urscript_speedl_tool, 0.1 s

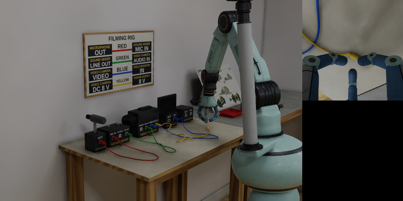R 304 560 2015, -2 100 2, 27 -2 96, 24, tips 0 -20 133, 17 10 132, -17 10 133. Base. Camera 603, 0 21 98, 100 0 0

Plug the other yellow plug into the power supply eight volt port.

speedl(in_tool([-0.007, 0.015, 0.034, 0.02, -0.04, 0.02]), a=5)
rq_move(212)
set_thumb([0.000, 0.000, 0.000])
set_index([0.000, 0.000, 0.000])
set_middle([0.000, 0.000, 0.000])
set_base([0.000, 0.000, 0.00])
